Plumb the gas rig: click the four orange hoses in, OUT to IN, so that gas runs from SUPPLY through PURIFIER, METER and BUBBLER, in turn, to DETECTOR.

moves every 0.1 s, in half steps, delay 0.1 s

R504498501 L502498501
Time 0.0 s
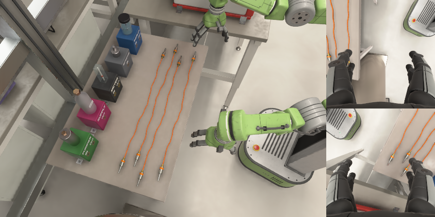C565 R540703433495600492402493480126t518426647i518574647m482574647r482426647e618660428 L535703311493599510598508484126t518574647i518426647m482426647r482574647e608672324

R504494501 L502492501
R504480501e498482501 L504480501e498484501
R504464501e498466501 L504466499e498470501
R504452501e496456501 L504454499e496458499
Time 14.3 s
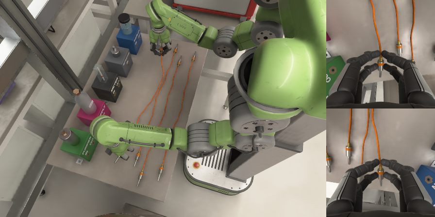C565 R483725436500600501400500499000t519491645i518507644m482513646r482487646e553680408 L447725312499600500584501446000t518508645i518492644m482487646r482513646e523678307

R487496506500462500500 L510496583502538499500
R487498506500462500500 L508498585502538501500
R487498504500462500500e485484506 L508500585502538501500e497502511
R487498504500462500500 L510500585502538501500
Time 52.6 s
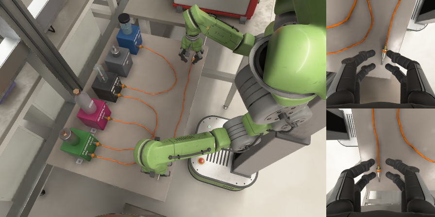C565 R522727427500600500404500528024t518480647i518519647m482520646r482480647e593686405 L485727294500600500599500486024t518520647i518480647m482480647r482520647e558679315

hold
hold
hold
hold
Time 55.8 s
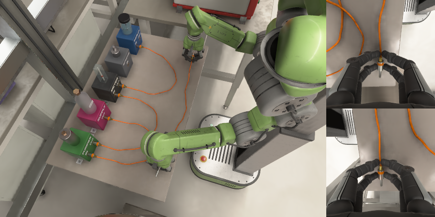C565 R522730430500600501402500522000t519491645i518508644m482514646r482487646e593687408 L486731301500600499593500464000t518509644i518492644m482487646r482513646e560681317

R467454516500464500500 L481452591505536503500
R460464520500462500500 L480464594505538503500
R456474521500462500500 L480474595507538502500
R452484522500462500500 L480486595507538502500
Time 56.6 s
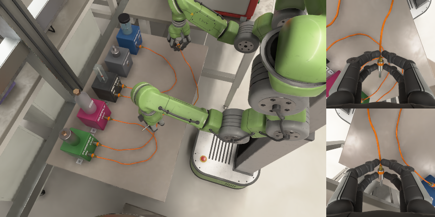C565 R504719438501600501405501467000t519491645i518508644m482514646r482487646e573681415 L477719341499600506562506421000t519509645i518492644m482487646r482513646e549678318

R454498522501462502500 L480500595507538502500
R454498522501462502500 L478498596507538504500
R452498522501462502500 L478498596507538504500e456486536
R452498522500462500500 L480498594507538502500
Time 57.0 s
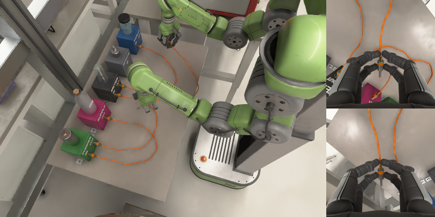C565 R493719443500600501419501441000t519491645i518507644m482514646r482487646e563679418 L472719363500599510536510407000t519509645i518492644m482487646r482513646e539677324

R452496522500462500500 L480498594507538502500
R454498522501462502500 L478500596507538502500
R456498521501462502500 L478500594507538504500
R459502518501462502500 L478502594507538504500
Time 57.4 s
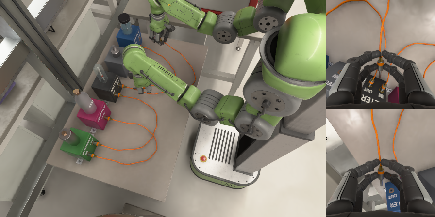C565 R482719448500600500440500420000t519491645i518507644m482514646r482487646e553675422 L467719384502599514508514401000t519509645i518493644m482487646r482513646e529673334

R467506514501464502500 L477506592505538503500
R476514511500468500500 L481514585505532503500
R483520507500474500500 L484522572505526503500
R492522502501482502500 L488524545505516503500
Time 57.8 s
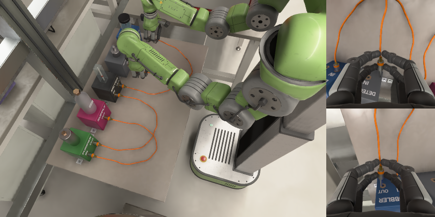C565 R474721452500600500464500407000t519491645i518507644m482514646r482487646e545672425 L463721405505599516480516403000t519509645i518493644m482487646r482513646e519668346

R498520501501492502500 L494520523505508503500
R501510498501498502500 L499514504
R503504497 L499504498
L501502496
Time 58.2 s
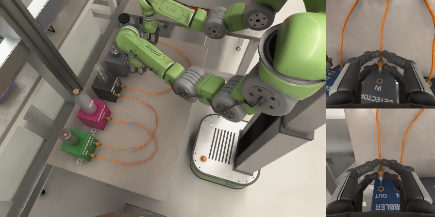C565 R473725453500600500472500404000t519491645i518507644m482514646r482487646e545673426 L461726412506598517472518406000t519509645i518493644m482487646r482513646e516666350

hold
hold
hold
R501498498
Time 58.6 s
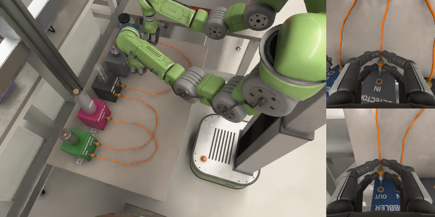C565 R473726453500600500472500404000t519491645i518507644m482514646r482487646e545673426 L461726412505598518472518406000t519509645i518493644m482487646r482513646e517666350

hold
R503496495
L503498495
hold
L501498498
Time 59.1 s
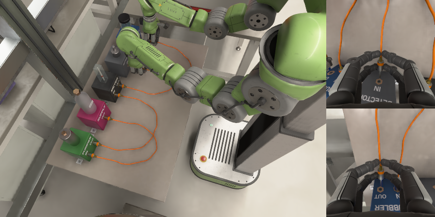C565 R473726453500600500472500404000t519491645i518507644m482514646r482487646e545673425 L461726411505598518472518406000t519509645i518493644m482487646r482513646e517666350

hold
hold
R499498502499498498500 L499496502
R496498507 L496494507501498502500
R493500506 L493494506
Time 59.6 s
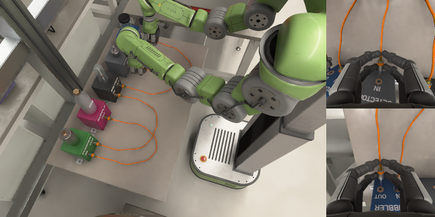C565 R473725453500600500472500404000t519491645i518507644m482514646r482487646e544673426 L461726412505598518472518406000t519509645i518493644m482487646r482513646e516666350

R492500502 L492498502
R492498500 L490498501
R492498500 L490498501
R490496501 L492498500
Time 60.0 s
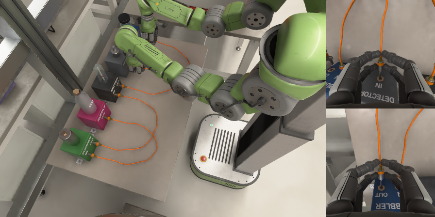C565 R471726454501600500473500404000t519491645i518507644m482514646r482487646e542672427 L458726413505598518473518405000t519509645i518493644m482487646r482513646e515665352

R492498500 L492498500
R494498500 L494498500
R496498501 L494498500
L498498499
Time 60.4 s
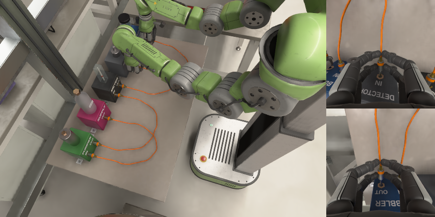C565 R468726455501600500473500404000t519491645i518507644m482514646r482487646e540671427 L456726414505598518473518405000t519509645i518493643m482487646r482513646e513663353

R501498498
hold
hold
hold
R498498499t500513494i500481490m500475488r500525488 L498498499t500487494i500517491m500525488r500475488
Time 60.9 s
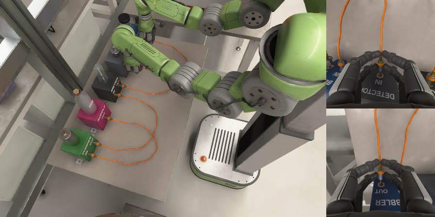C565 R468726455500600500473500404000t519491645i518507644m482514646r482487646e540670428 L456726414504598518473518405000t519509645i518494643m482487646r482513646e513663353

R492500500t500524485i500467477m500460474r500540474 L492500500t500476485i500531478m500539474r500460474
R487498504t500532477i500458464m500451461r500549460 L488500501t500468477i500540466m500549461r500451460
R483498505t500532476i500458463m500451460 L482498503i500540466r500451460
R480498504i500460466r500549460 L478498504
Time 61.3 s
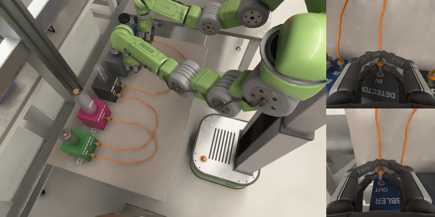C565 R466726456501600500472500404000t518493644i518504643m482513645r482488645e538669428 L454726414505598518473518405000t518506644i518496642m482488645r482512645e511662354

R476498505 L476498505i500539467
R477498507 L474498505
R473498508 L471498507
R467500510 L465498508m500548461
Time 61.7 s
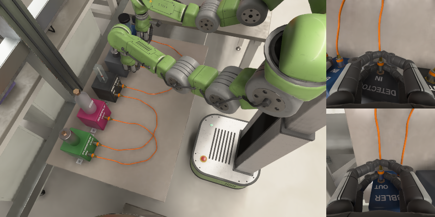C565 R464726456501600499472500404000t518493644i518504643m482513645r482488645e535667429 L452726415505598518473518405000t518506644i518496642m482488645r482512645e508659356

R467498510 L465500508
R473498508 L471500507
R473498508 L471498507
R479498506 L476498505
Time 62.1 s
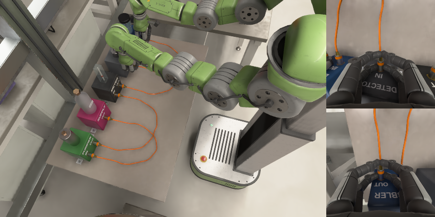C565 R462726457501600499472500404000t518493644i518504643m482512645r482488645e532665431 L450726416505598518473518405000t518507644i518496642m482488645r482512645e505655357

R487498504 L484498503
R494498502 L492498500
R500496500 L498496499
R502496499 L499496498
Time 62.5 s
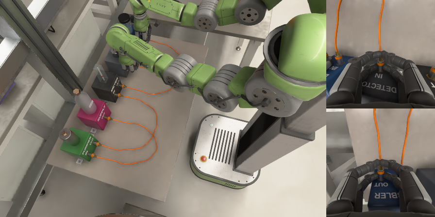C565 R462726457501600500472500404000t518493644i518504643m482513645r482488645e533666430 L450726415505598518473518405000t518507644i518496642m482488645r482512645e506657356

R501496498 L501498498
R501496498
hold
hold
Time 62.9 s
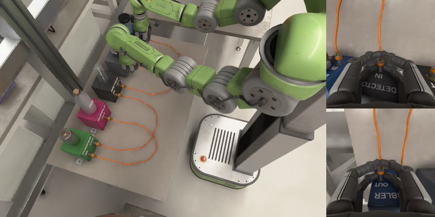C565 R462726457500600500472500404000t518493644i518504643m482512645r482488645e534667429 L450726415504598518473518405000t518507644i518496642m482488645r482512645e508659356

R499498498t500528480i500464471m500455466r500546465 L499498498t500473481i500535472m500545466r500454465
Rt500513492i500482489m500473485r500527484 L498498499t500488493i500517490m500527485r500472485
Rt500493500i500507501m500499498r500501498 Lt500508501i500492502m500501499r500499498
R502496499t500485503i500518504m500509501r500490501 L499498498t500514502i500481505m500490501r500509501
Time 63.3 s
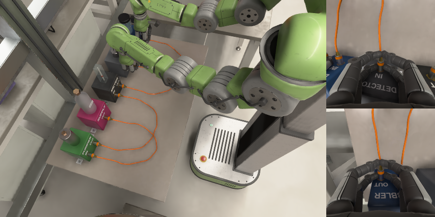C565 R462726457500600500473500404000t518492644i518504642m482513646r482488646e535667429 L450726415504598518473519405000t518508644i518497642m482488645r482513646e508659356

R504494499t500484503i500521505m500510501r500489501 L501494498t500515502i500478505m500489501r500510501
R505490496t500491502i500516503m500510501r500490501 L505490496t500509502m500489501r500509501
R511478495i500505501m500504501r500496501 L510478493t500502501i500495501m500494501r500504501
R517464493t500498500i500503500m500503500r500497500 L518466491t500502500i500497500m500495500r500503500
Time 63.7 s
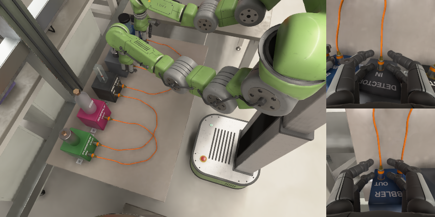C565 R463725456501600500473500404031t518477647i518524647m482523646r482477646e535667429 L450725415504598518473518405031t518523647i518476646m482477646r482523647e508659355

R523456493501500504500t500493500i500507500m500507500r500493500 L521454487499500504500t500508500i500493500m500493500r500508500
R527452492502500508500t500487500i500512500m500512500r500488500 L527452486500500508500t500513500i500487500m500488500r500513500
R536450489505500517500t500488500i500512500m500512500r500488500 L535452484499498519500t500512500i500488500m500489500r500512500
R545452489508500527500t500492500 L542454479498498530500
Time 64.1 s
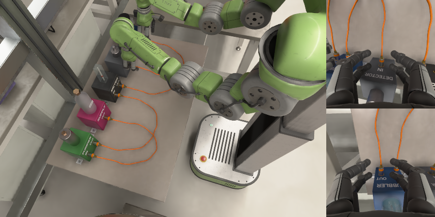C565 R468715455495600501473500404049t518467647i518532647m482532647r482468647e540669428 L455715413499598518472517405049t518533647i518468647m482467647r482532647e513662352

R555462488510500533500 L551464477500498535500
R559472489511500536500m500502500r500498500 L555476475499496538500
R559486489511500536500 L555488473499496538500r500501500
R555498490511502536500 L550498477499498538500
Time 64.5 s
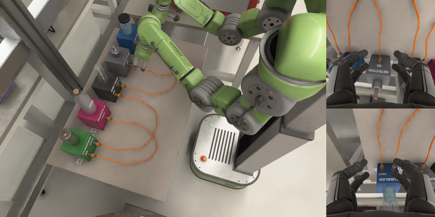C565 R479707453470595509473500404059t518462647i518537647m482537646r482463647e560678421 L465708408472594517471509405059t518537647i518463647m482462647r482537647e530671344

R543502491510502535500 L541504482498498536500
R531502493509500531500 L531502485499496534500
R520502496506500521500 L518502491499498523500
R512500497503500512500 L509500495500500513500
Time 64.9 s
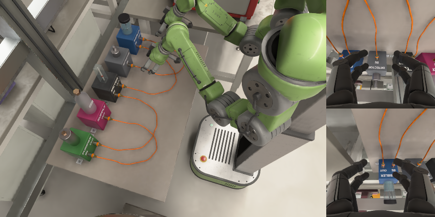C565 R487707452448584515472500404060t518462647i518537647m482538647r482462647e581685412 L473708404448584516472501404059t518538647i518462647m482462647r482538647e545679334

R506500498502500506500
L502500499501500502500
hold
L503500497
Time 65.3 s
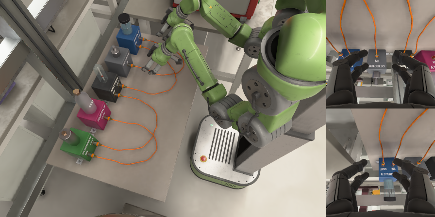C565 R487707452445582516472500404060t518462647i518537647m482538647r482462647e586685410 L473708404445582516472500404059t518538647i518462647m482462647r482538647e547680332

hold
R501498498
hold
hold
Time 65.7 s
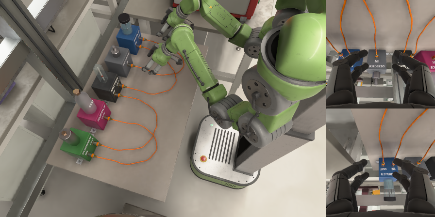C565 R488707452445582516472500404060t518462647i518537647m482538647r482462647e586685410 L473708404445582516472500404059t518538647i518462647m482462647r482538647e547680332

hold
hold
hold
hold
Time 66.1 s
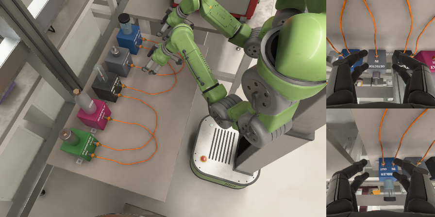C565 R487707452445582516472500404060t518462647i518537647m482538647r482462647e586685410 L473708404445582516472500404059t518538647i518462647m482462647r482538647e547680332

hold
hold
hold
hold
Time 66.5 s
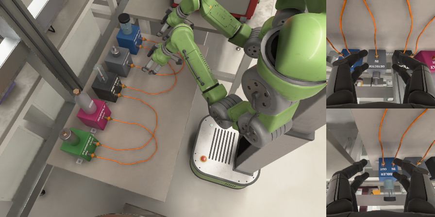C565 R487707452445582516472500404060t518462647i518537647m482538647r482462647e586685410 L473708404445582516472500404059t518538647i518462647m482462647r482538647e547680332

done
